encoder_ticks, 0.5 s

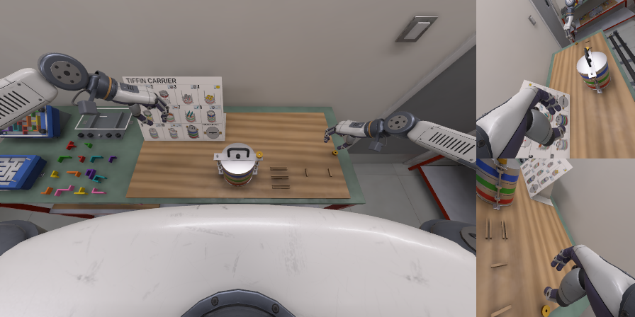R joints 53 80 -80 95 111 -35 -49, 479 -407 144, 0 0 -100, 70 71 0, 42, tips 15 18 124, 24 75 125, 6 75 125, -10 40 66, -21 39 59. L joints 69 76 -71 114 103 -58 -30, 467 271 305, 0 -1 -100, -47 88 -1, 28, tips 15 -25 124, 24 -68 125, 6 -69 125, -10 -40 66, -22 -40 59. Torso joints 876. Base. Head 0 63. Camera 113 0 717, 45 0 -89, 0 -100 0
2650,2955,1137,3128,3312,1655,1489,42,15,18,124,24,75,125,6,75,125,-10,40,66,-21,39,59,2831,2914,1242,3348,3220,1393,1707,28,15,-25,124,24,-68,125,6,-69,125,-10,-40,66,-22,-40,59,876,0,0,2048,2049,2766

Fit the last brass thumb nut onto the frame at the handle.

2562,2857,1185,2848,3521,1595,1182,42,15,18,124,24,75,125,6,75,125,-10,40,66,-21,40,59,2831,2914,1242,3347,3221,1393,1706,29,15,-25,124,23,-68,125,6,-69,125,-10,-40,66,-21,-40,59,876,0,0,2048,2049,2765
